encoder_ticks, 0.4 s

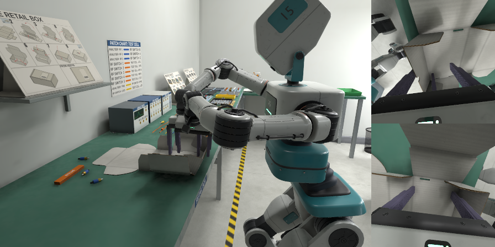R joints 117 17 -124 87 -61 68 -27, 492 -89 15, 0 0 -100, -99 10 0, 120. L joints 96 35 -89 106 -77 69 -25, 440 16 64, 4 -43 -90, 99 -7 7, 110. Torso joints 225. Base. Camera 351 1033 461, 11 -96 -26, -99 -12 -1
3379,2241,633,3043,1356,2822,1738,120,3139,2447,1040,3249,1168,2827,1760,110,225,0,0,2048

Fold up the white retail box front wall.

3371,2240,629,3045,1351,2815,1737,120,3128,2458,1034,3258,1158,2818,1758,70,224,0,0,2048
